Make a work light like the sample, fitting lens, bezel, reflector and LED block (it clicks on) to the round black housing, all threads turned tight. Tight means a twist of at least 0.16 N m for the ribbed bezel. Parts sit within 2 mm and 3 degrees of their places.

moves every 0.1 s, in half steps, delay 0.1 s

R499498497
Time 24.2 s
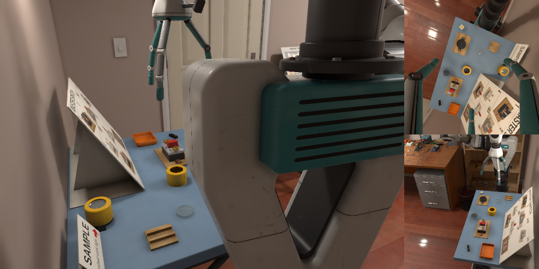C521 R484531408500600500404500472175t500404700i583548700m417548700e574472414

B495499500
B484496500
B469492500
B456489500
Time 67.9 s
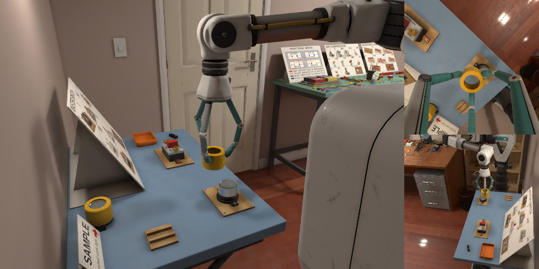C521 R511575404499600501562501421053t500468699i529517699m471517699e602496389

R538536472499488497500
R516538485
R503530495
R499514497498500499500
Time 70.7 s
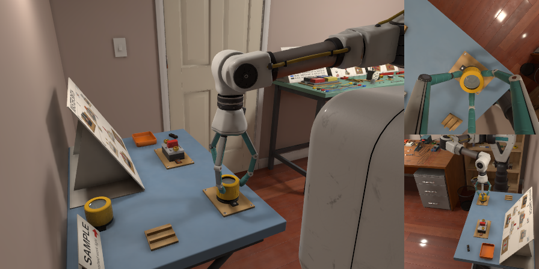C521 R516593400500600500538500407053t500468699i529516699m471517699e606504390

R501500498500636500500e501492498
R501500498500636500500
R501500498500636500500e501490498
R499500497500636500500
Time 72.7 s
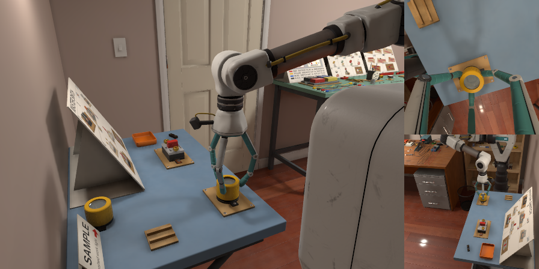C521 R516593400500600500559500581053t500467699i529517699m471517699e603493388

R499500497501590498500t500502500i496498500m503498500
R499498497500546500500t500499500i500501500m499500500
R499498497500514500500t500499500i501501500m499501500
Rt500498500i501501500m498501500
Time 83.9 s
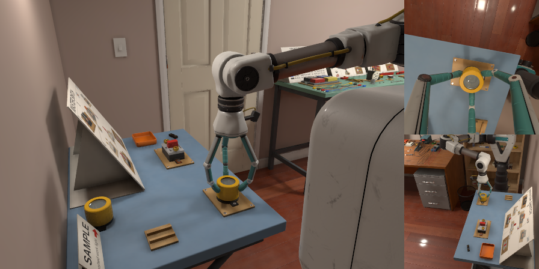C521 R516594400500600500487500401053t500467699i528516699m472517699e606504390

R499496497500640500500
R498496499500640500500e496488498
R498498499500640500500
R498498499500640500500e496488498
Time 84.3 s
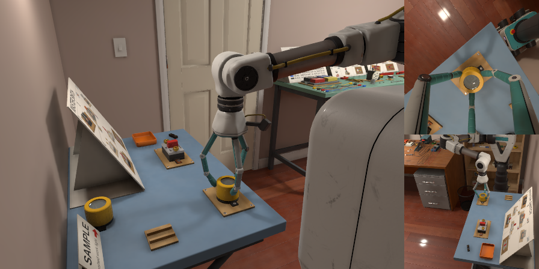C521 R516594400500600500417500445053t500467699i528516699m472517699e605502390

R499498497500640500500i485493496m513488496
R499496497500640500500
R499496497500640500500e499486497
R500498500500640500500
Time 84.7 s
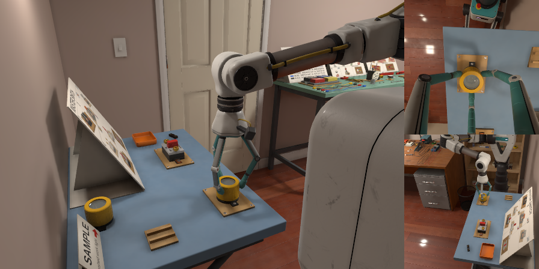C521 R516594400500600500404500526053t500467699i528517699m471517699e605500390

R501498498500640500500
R501496498500640500500e499488497
R501496498500640500500
R499496497500640500500
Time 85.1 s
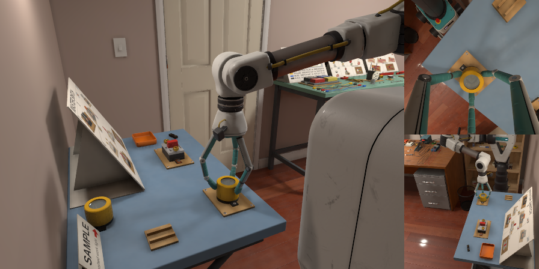C521 R516594400500600500457500590053t500467699i528517699m471516699e604498389

R499498497500640500500e495486497
R501498498500640500500
R501496498500640500500
R501496498500640500500e495482496
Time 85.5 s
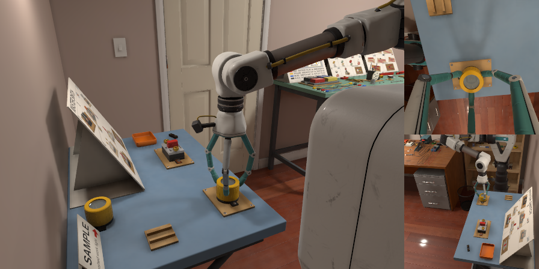C521 R516594400500600500540500592053t500467699i528516699m471516699e604495389

R499496497500640500500
R499496497500614500500
R500496496500568500500
hold
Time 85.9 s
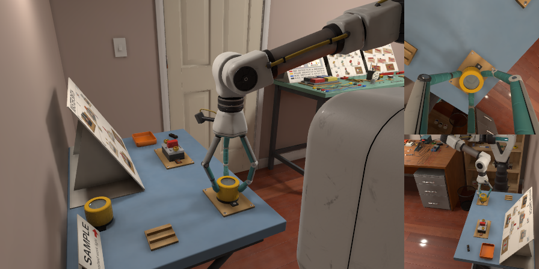C521 R516594400500600500589500545053t500466699i528516699m471516699e603493388

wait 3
Rt500506499i493497499m507495499
Rt500501500i500500501m500500501
Rt500499500i501500500m499500500
Rt500498500i501501500m499501500
R499498497t500498500i501501499m498501499
Rt500498500i502501500m497501500
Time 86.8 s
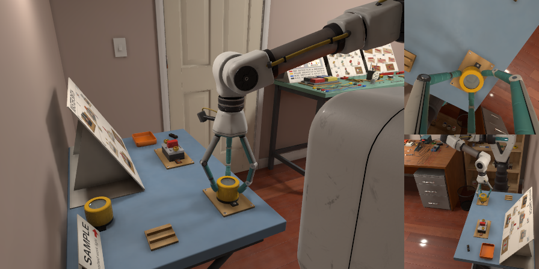C521 R516594400499600500591501542059t500463699i530518699m469517699e603493388

hold
Ri502501500m498501500
R498498499500476500500m499501500
R499498497500430500500e504508502
R499498497500388500500t500499500m500501500
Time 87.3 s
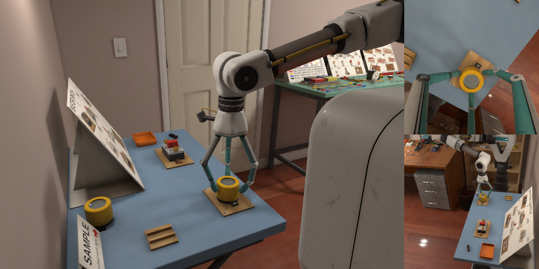C521 R516594400499600500583501556063t500462699i533519699m467518700e603493388

R499498497500368500500
R498498499500362500500e505518504
R498498499500360500500
R498498499500360500500
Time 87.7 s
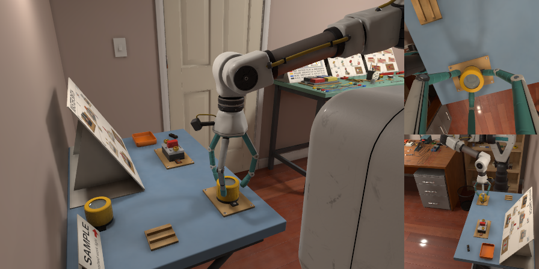C521 R516594400500600499515501599063t500462699i533519699m467519700e604496389

R499498497500360500500e505516504
R499498497500360500500
R499496497502360501500
R499498497500360500500e505514503
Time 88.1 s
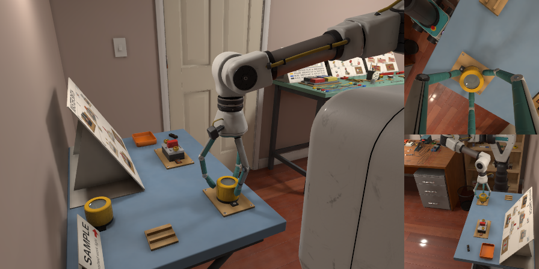C521 R516594400500600499435501576063t500462699i533519699m467519700e605499390

R499498497500360500500
R497498496500360500500
R497498496500360500500e505516503
R499498497500360500500
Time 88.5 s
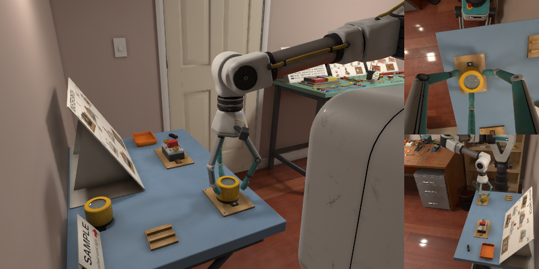C521 R516594400500600499400500501063t500462699i533519699m467519700e605501390

R499498497500360500500e502506501
R499498497502362501500
R499498497502362501500
R499498497502360501500e502510501
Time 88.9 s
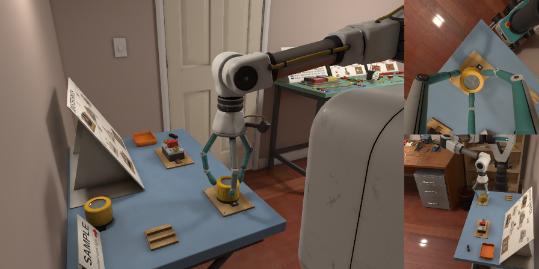C521 R516594400500600500433500426063t500462699i533519699m467519700e606503390

R499498497501360498500
R498498499501360498500
R497498496500360500500
R499498497500360500500e506510501
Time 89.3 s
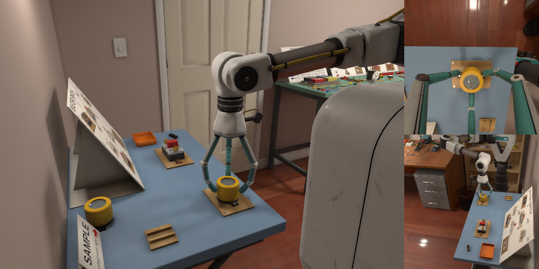C521 R516594400500600500513500401063t500462699i533519699m467519700e606505391

R499498497500360500500
R499496497502386501500t500505500i496498500m504497500
R499498497500432500500
R499498497500472500500i496498500m504498500
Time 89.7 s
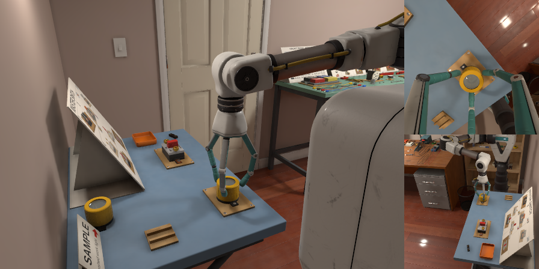C521 R516594400500600500574500432057t500465699i530517699m469517700e606506391

R499498497t500499500i496498500m505498500
Ri500499500m501500500
Rt500506499i493496498m507496498
Rt500513498i486492496m515492496
Rt500517496i480488494m521489494
R498498499500526500500e503494499
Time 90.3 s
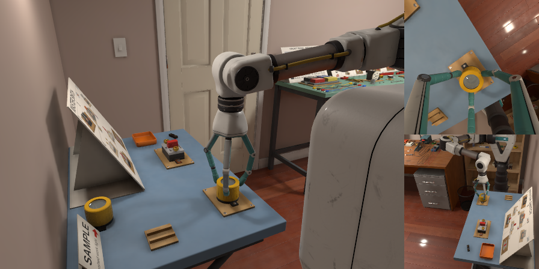C521 R516594400500600500576500435054t500466699i528517699m471516699e606506391

R499498497500572500500
R499496497500612500500t500514497
R499496497500632500500e501490498
R499498497500638500500
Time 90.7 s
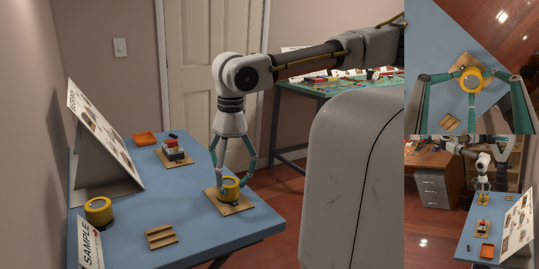C521 R516594400500600500549500413053t500467699i528517699m472516699e606506391

R499498497501640498500
R499498497501640498500e498492499
R501496498500640500500
R501496498500640500500
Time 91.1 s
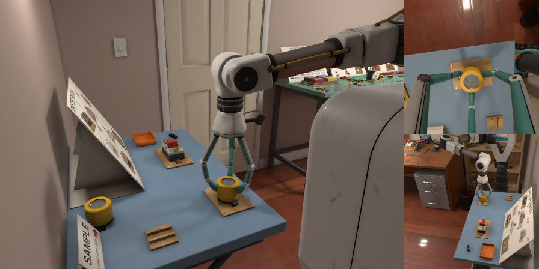C521 R516594400500600500457500410053t500467699i528517699m472516699e605503390

R501498498500640500500e501490498
R499498497500640500500
R499496497501640498500
R499496497500640500500e496490498
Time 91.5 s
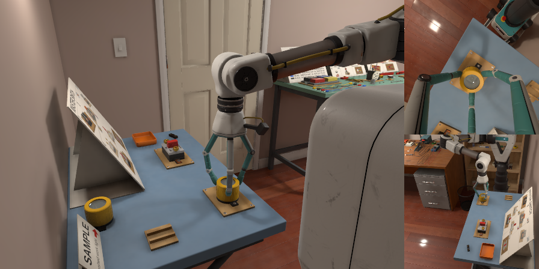C521 R516594400500600500404500473053t500467699i528517699m472517699e605502390

R499496497500640500500
R499496497500640500500i480489495m519488495e499484497
R499498497500640500500
R499496497500640500500
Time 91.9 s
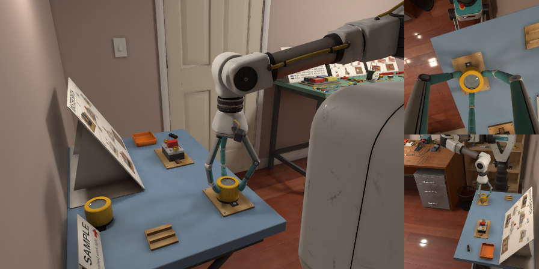C521 R516594400500600500416500555053t500467699i528517699m472517699e605499390

R499496497500640500500e499488497
R499496497500640500500
R499496497500640500500e497484496
R499498497500628500500
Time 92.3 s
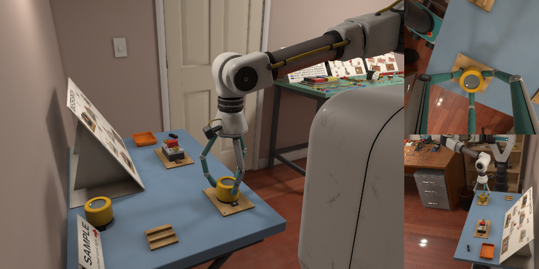C521 R516594400500600500487500599053t500467699i528517699m472516699e604497389

R499496497500604500500
R499496497500584500500e501494498
R499496497500572500500i477492494m516486494
R498496499500558500500i477494495m515484495
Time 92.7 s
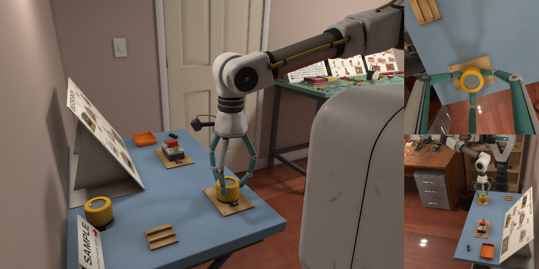C521 R516594400500600500548500588053t500467699i530514699m474519699e604495389

hold
Ri475495494m514483495
Ri474497494m513481495
R499496497500504500500
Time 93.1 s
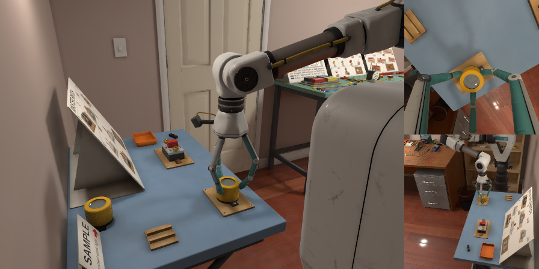C521 R516594400500600500563501577053t500467699i530513699m474519699e604495389

Ri474499494m513480495
hold
Ri473500494m512479494
Rt500507499i487499498m507490498
Rt500499500i500499500m501500500
Ri501500500m499500500
Rt500498500i501501500m498500500
Rt500498500i501502500m498500500
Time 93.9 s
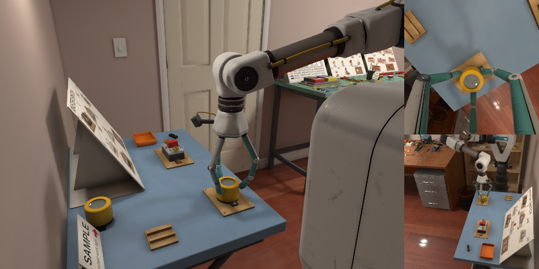C521 R516594400500600500564501577057t500465699i532513699m473521700e604495389

Rt500498500i501502500m498501500
Rt500494500i504505500m493502500
Rt500496500i503505500m493501500
Rt500497501i502505500m494500500
hold
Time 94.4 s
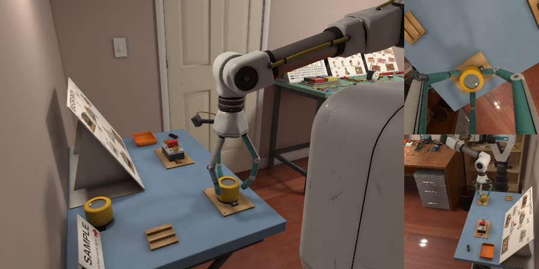C521 R516594400500600500564501576068t500460699i535519699m466522700e604495389

R498492499t500495500i504504500m495502500
R496478498t500489500i509506500m490505500
R497454496t500485500i514508500m486507500e506474492
R498428495t500484500i514508500m486507500e511462487
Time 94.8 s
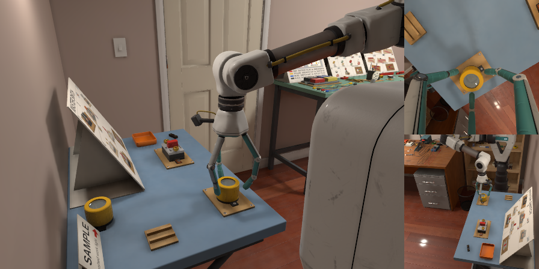C521 R516592400499600499565501576084t500451700i541524699m459525700e604493388

R503404490t500490500e510452483
R504390482e517448479
R505386471e518448477
R506390465e518448476
